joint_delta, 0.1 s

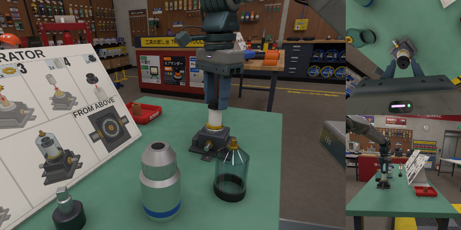R joints 40 46 82 103 -48 75 -166, 522 110 929, 0 0 -100, 65 -76 1, 42. Torso joints 410. Camera 518 579 1085, 21 -90 -38, -98 -22 -3

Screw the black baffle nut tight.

R502511511500489509458500
